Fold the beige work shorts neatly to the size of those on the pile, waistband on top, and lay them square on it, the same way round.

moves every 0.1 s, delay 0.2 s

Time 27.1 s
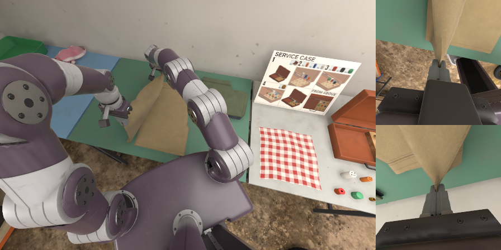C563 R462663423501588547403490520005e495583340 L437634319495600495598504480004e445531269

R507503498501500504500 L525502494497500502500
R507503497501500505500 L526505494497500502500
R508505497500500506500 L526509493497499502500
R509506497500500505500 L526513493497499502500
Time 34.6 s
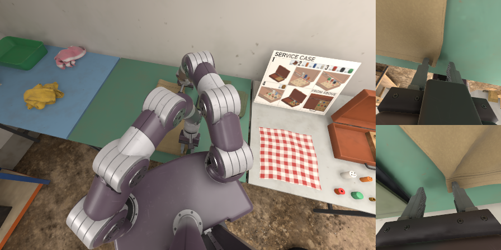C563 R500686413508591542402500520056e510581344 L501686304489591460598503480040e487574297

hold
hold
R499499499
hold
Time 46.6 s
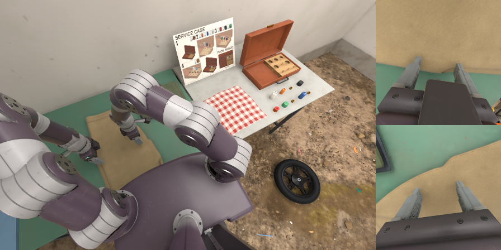C563 R434684322501600500548500412072e471569305 L388683298500600500547500412072e404560282

R502510499 L501509499
R501505499 L502505499
hold
L501499500
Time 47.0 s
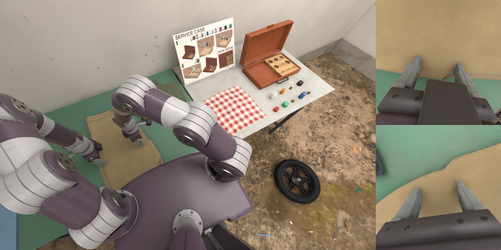C563 R434688322500600500548500412072e469572306 L389688298500600500547500412072e403563283

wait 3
R502499500
L502499500
hold
R501500500
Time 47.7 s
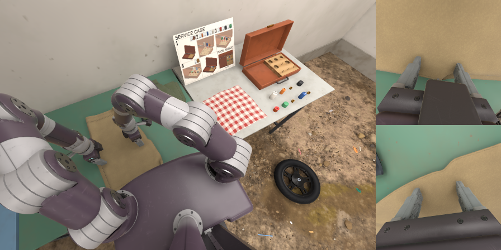C563 R434688322500600500548500412072e469572306 L389688298500600500547500412072e403563284

hold
R501499500
hold
R501501500 L501501500
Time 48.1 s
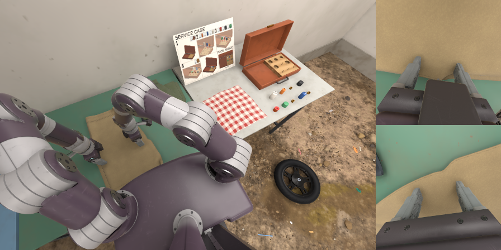C563 R434688322500600500548500412072e469572306 L389688298500600500547500412072e403563284

R501503499 L501502500
R501503499 L501503500
R501502500
L501501499
hold
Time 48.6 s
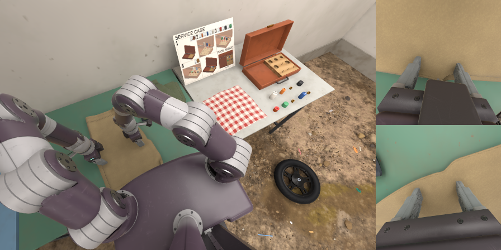C563 R434690323500600500548500412072e469573307 L389689298500600500547500412072e403564284

hold
R501501499 L501502500
R501502499500500500492 L501502500499500500491
hold
hold
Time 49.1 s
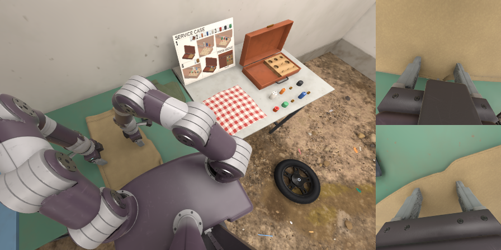C563 R434690323500600500548500412072e468574307 L388689298500600500547500412072e402564284

L502502498
R501502500500500501494 L502502498500500500495
hold
R502501500
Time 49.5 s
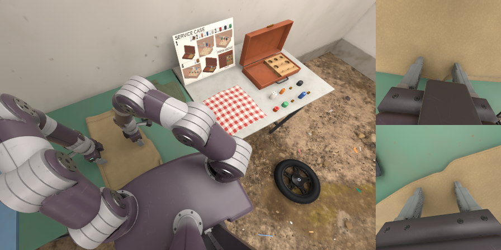C563 R434690323500600500548500412059e468574307 L388689299499600501547501412059e402564284

R502501500501500500493 L502502499499500499493
hold
R501502499500500500500
hold
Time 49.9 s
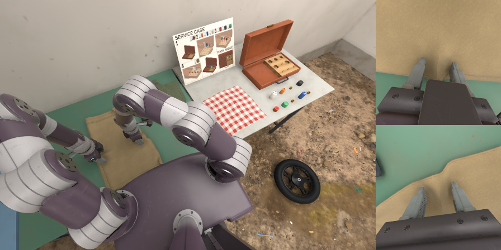C563 R434690323500600500548500412052e469573307 L388689299500600500547500412053e402564284

R501501500500500500494 L502502498500500500494
hold
hold
hold
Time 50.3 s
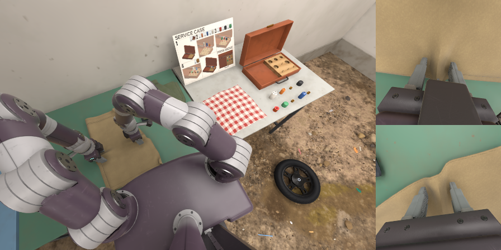C563 R434690323500600500548500412047e469573307 L388689299499600501547501412047e402564284

R502502500500500500493 L501502499499500499493
hold
hold
hold
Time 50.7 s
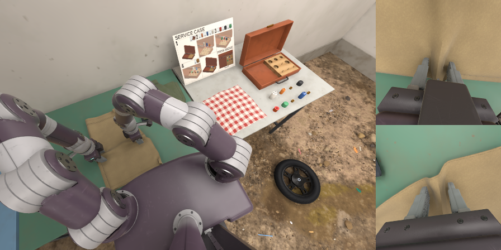C563 R434690323500600500548500412040e469573307 L388689299500600500547500412041e402564284

R501502499500500500494 L502502499500500500493
hold
hold
hold
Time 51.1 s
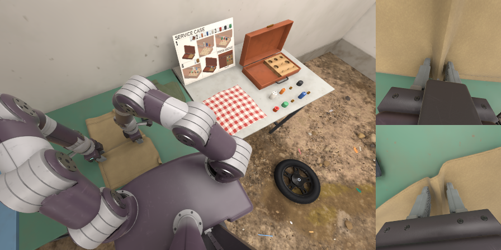C563 R434690323500600500548500412035e469573307 L388689299500600501547501412034e402564284

hold
hold
R502502499500500500493 L501502498499500500494
hold
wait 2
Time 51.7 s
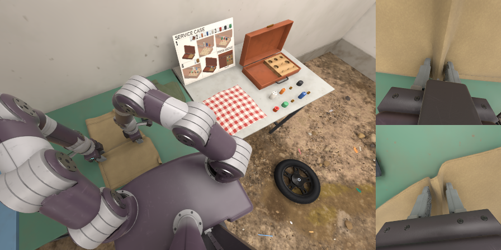C563 R434690323499600500548500412029e469573307 L388689299499600500547500412029e402564284

R502502499500500500493 L502502499500499499492
hold
hold
hold
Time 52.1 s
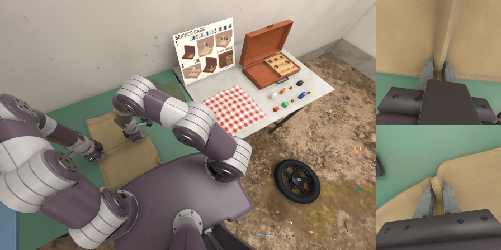C563 R434690323499600500548500412023e469573307 L388689299500600500548500412023e402564284

R502502499500500499493 L502502498499500500493
hold
L501503499500500500500
R502502499
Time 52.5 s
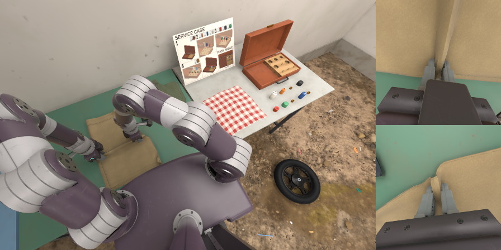C563 R434690323500600500548500412017e469573307 L388689298500600500548500412018e402564284

R502502499500500500493 L501502499500500500492
hold
hold
hold
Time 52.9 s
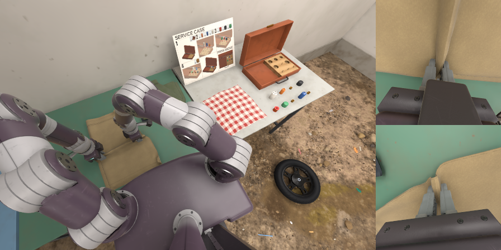C563 R434690323499600501548501412014e469573307 L388689298500600500548500412015e402564284

R502502499499500499493 L501503499500500500493
hold
R502502499500500500494 L501502499500501500495
R502502499500500500494 L501503499500501500495
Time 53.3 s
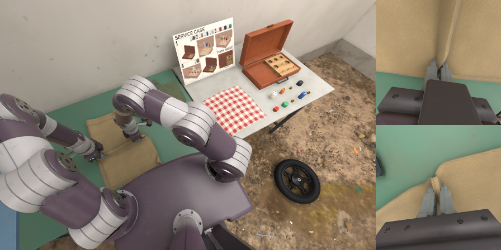C563 R433690323500600500548500412012e468573307 L388689298500600500548500412011e402564284

R502502499500500500494
hold
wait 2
R502498499 L501498499
R502494499 L501494499
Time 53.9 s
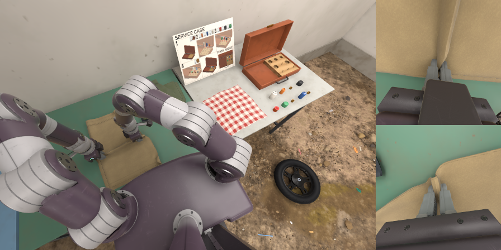C563 R433690323499600500548501412012e469573307 L388689299500600500547500412009e402564284

R502489499501500500500 L501490499501500500500
R502486499 L501487499
R501485500501500500500 L501485499501500501500
R501484500501500500500 L501484499501500501500
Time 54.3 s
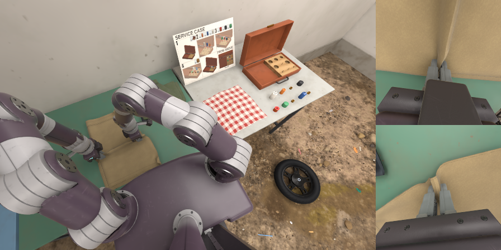C563 R434686322499600501548501412012e471569305 L389686298500600501547501412008e404561282

R501482500501500501500 L500482500
R501482500501500501500 L501482500501500501500
R501482500 L501481500
R501481500502500500500 L501480500501500501500
